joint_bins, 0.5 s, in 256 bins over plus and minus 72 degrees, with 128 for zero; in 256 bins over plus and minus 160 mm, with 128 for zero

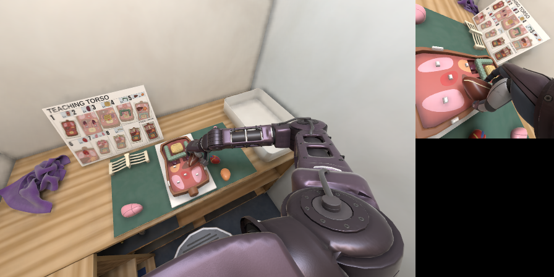R joints 54 53 -85 112 40 -44 35, 449 -112 100, -1 0 -100, 79 61 0, 28, tips 13 11 105, 13 67 105, 5 37 56, -8 35 50, -18 34 45. Torso joints 763. Base. Camera 119 -33 676, 56 -24 -79, -40 -91 0

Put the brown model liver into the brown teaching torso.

115 114 137 125 101 103 165 42 128 128 128 128 128 128 128 128 128 128 128 128 128 128 128 128 128 128 128
